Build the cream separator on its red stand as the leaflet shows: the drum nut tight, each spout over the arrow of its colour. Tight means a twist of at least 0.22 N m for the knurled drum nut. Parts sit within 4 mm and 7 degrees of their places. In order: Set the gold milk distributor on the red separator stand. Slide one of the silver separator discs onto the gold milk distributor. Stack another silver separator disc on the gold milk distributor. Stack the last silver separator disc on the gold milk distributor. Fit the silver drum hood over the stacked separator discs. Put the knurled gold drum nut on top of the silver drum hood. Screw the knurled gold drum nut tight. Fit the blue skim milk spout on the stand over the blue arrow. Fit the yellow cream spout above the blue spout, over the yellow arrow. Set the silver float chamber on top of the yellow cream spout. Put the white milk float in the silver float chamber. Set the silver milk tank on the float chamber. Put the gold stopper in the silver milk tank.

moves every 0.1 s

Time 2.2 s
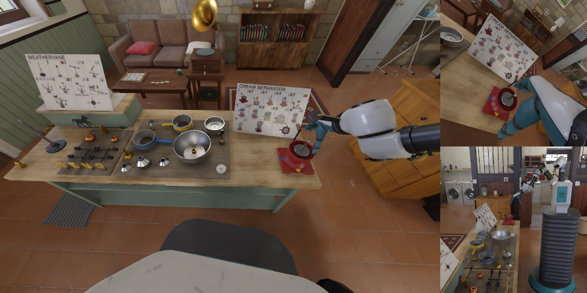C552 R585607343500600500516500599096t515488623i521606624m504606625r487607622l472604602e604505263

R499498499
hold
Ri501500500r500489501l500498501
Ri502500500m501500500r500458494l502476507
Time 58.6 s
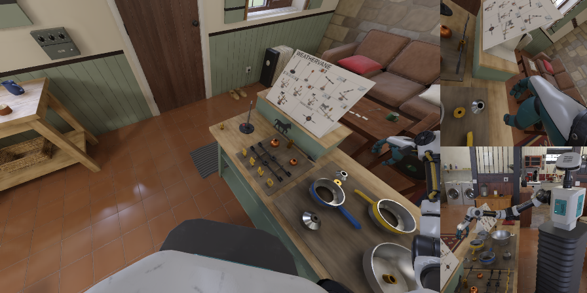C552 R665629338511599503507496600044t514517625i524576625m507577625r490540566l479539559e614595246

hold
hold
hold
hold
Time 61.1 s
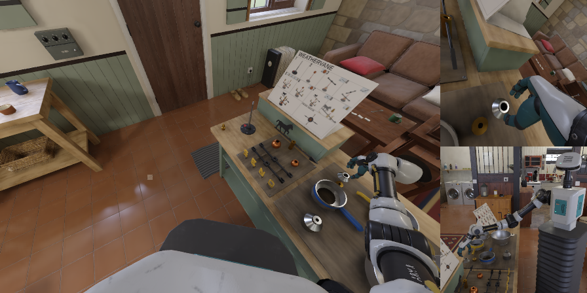C552 R661665340500600500533500594044t514517625i524576625m507577625r490540566l479539559e600606259

R499510500500501500500
R499520501
R498523500
R498517500
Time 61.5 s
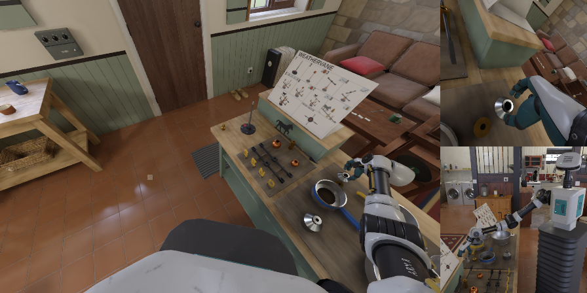C552 R661672341500600500534500594044t514517625i524576625m507577625r490540566l479539559e598605263

R498509498
R498501499
hold
hold
R498498499t501506500i500495500m500495500
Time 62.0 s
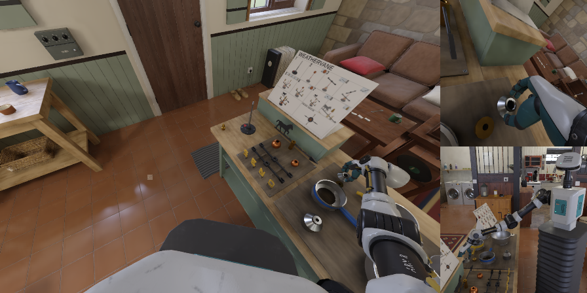C552 R661675341500600500534500594044t514517625i524576625m507577625r490540566l479539559e598604265

R498499499
Rt500506500i500495500m500495500
Rt500505500i500495500m500495500
Rt500505500i500495500m500495500
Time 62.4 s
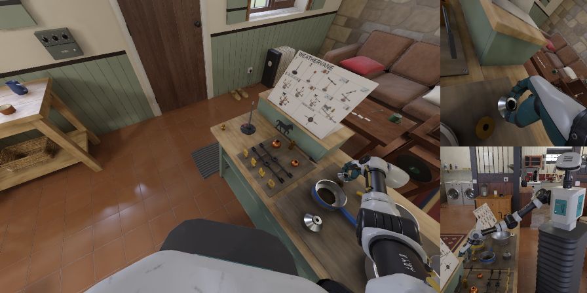C552 R661675341500600500534500594031t515524625i524570625m507571625r490540566l479539559e597604265

Rt500500499i500495500m499500500
Ri500495500
Rt500506499i500499500m500497499
Rt501512498i499498499m500495499r500500498l500500498
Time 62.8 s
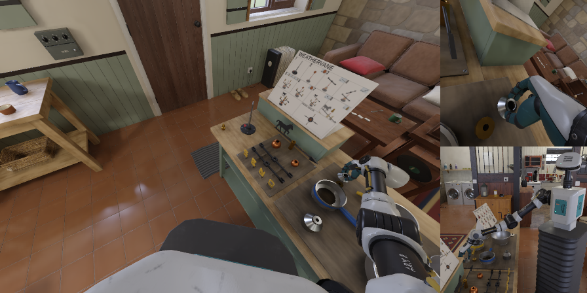C552 R661675341500600500534500594029t515524624i524566626m506570625r490540566l479539559e598604265

Rt501510499i499499499m500496499r500500497
Ri499498499m500496499r500500497l501500497
R499496498t501509498i500496499m500495498r500500497
R502482497t501510498m500494498r500500497l501501498
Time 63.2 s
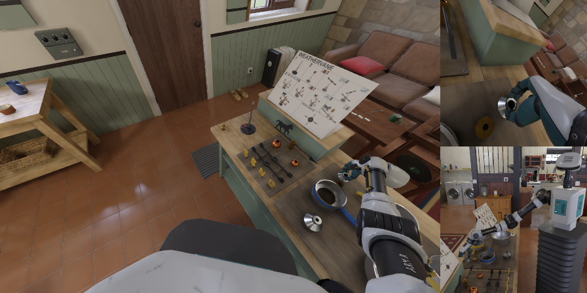C552 R661675341500600500534500594027t515526625i523567625m506569625r490540562l479539556e598604265

R506465495t501511498i500495499r500500497l500501498
R513452492500502499500i499495499r500500497l500500498
R517446490499505498500i499494499r500501497l500500498
R520445489499506498500t501512497m500494499l500501498
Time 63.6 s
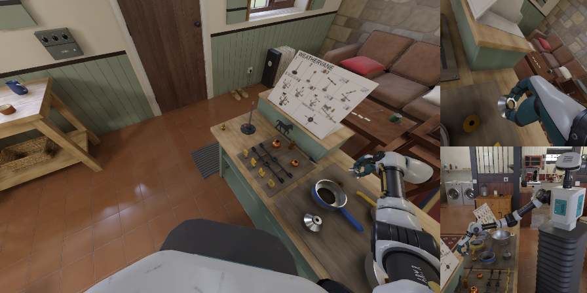C552 R666658338502600499537500593025t515527625i524567625m506568625r490540558l479540553e603603257

R521446489499506498500i499493498r500501498l500501498
R522446489499506498500t501510497i499494498m500495498r500501499
R521446490499506498500t501508498i499495499m500496499r500501499l500501499
R520448490499505498500t501509498i499496499r499501499
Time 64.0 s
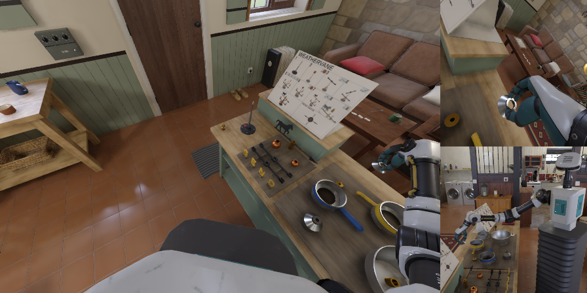C552 R676637334505600498545500589025t515527624i524566625m506567625r490542557l478541551e610596254

R518454490499505498500r499501499
R511470493
hold
R499497499
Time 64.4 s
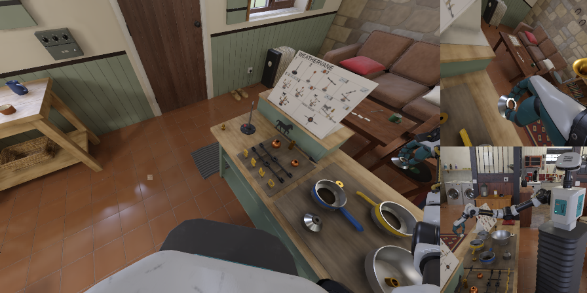C552 R681625332506600497549500587025t515527624i524567625m506568625r490543556l478542551e613591255

hold
hold
B499499499
B496497494
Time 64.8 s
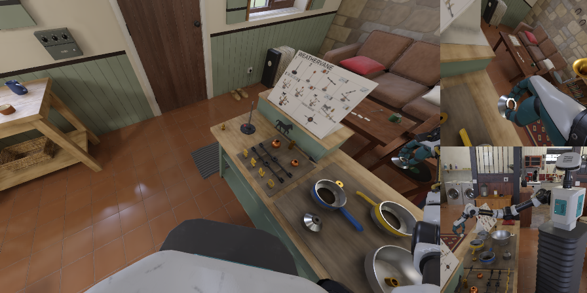C552 R681625332506600497549500587025t515527624i524567625m506568625r490543556l478542551e613591255

B492494487
B487491481
B482488475
B477485468
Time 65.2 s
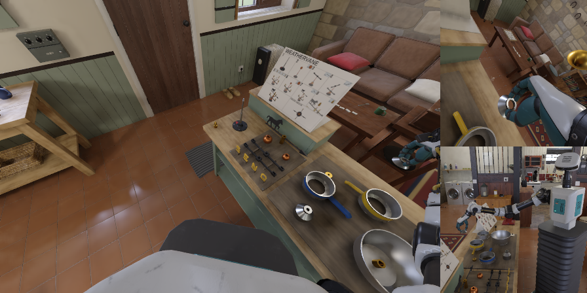C552 R681625331506600497549500587025t515527624i524567625m506568625r490543556l478542551e612591256

B474482462
B470480457
B468478453
B465477449
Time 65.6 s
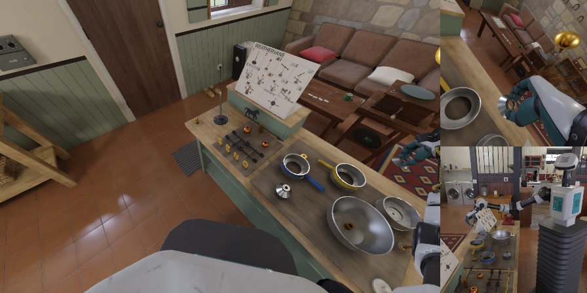C552 R681625331506600497549500587025t515527624i524567625m506568626r490543556l478542551e611591258

B463476446
B461475444
B460474443
B460474442
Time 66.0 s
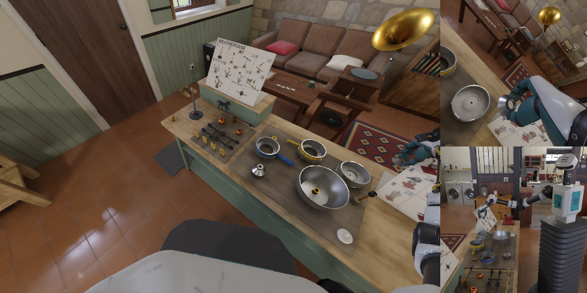C552 R681625332506600497549500587025t515527624i524567625m506568626r490543556l478542551e611591259

B459473442
B460474443
B462475445
B464477448
